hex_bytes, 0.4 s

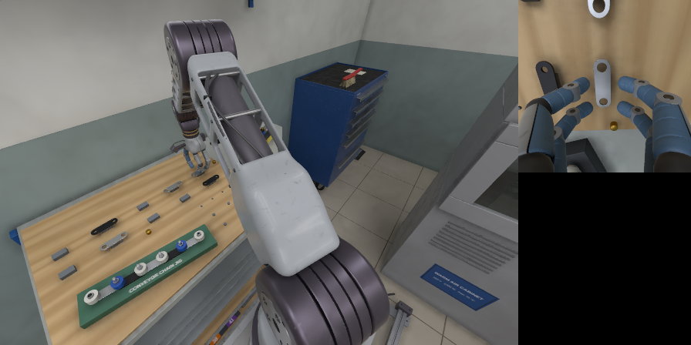R -255 551 696, 0 100 0, -74 0 68, 34, tips 18 -25 147, 18 25 147, -18 25 147, -18 -24 147. Base. Camera 604, 0 65 76, 100 0 0

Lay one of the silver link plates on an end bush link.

81B7F88AE8058027E2C038008168018007DF8028007F180180081E7FF800800800
